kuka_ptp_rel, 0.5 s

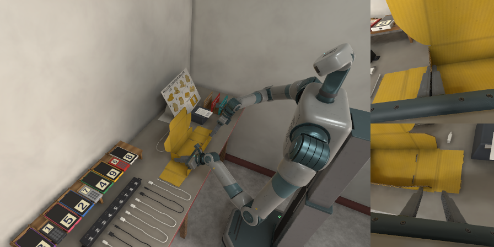R joints 35 48 -57 122 43 -75 68, 540 -200 52, 35 23 -91, -5 -96 -26, 50. L joints 9 8 -29 103 -19 -54 34, 672 101 27, 86 -5 -51, -6 -100 0, 2. Torso joints 844. Base. Camera 253 928 1096, 31 -70 -64, -91 -42 2

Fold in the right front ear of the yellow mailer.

R: PTP_REL {A1 4.19, A2 -7.68, A3 -0.81, A4 -7.53, A5 -0.02, A6 -2.13, A7 -1.71}
L: PTP_REL {A1 -0.03, A2 0.01, A3 -0.01, A4 0.08, A5 -0.02, A6 -0.04, A7 0.01}
L: GRIP(0.0)
